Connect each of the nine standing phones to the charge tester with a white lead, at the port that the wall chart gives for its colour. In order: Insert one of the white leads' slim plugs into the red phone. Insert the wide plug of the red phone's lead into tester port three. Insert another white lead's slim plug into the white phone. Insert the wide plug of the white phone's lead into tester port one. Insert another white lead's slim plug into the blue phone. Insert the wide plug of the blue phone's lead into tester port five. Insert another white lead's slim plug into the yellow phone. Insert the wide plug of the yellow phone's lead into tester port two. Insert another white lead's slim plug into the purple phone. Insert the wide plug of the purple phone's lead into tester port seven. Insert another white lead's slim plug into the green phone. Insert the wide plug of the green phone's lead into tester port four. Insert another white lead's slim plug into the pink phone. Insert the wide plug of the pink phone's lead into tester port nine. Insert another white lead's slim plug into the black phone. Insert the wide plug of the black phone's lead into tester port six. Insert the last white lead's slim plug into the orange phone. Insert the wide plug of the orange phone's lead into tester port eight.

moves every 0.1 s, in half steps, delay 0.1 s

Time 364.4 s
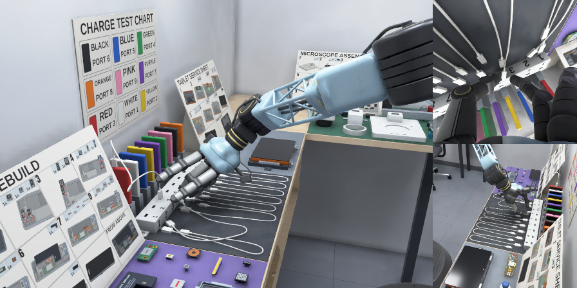C521 R483632498435576495458459419019t500478676i530619662m500520678r470624658e580529410

Ri500503497
Ri500505496
R499502503498496504500t500501500i500503497m500499500
R500508504495488512500e491542512
R499512507494482517500i500505496
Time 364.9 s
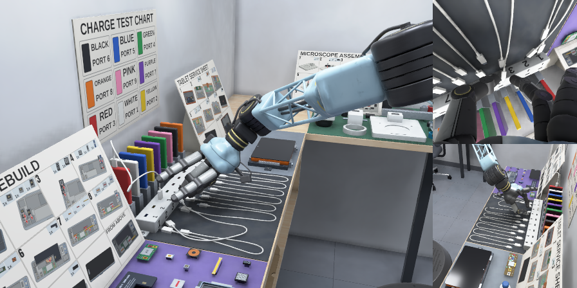C521 R483632498434575493461457419019t500478676i530621661m500520678r470624657e579530411

R499512507493478520500i500503497
R499512507491478521500
R501512506491478521500i500505496
R498512504493484516500i500505496
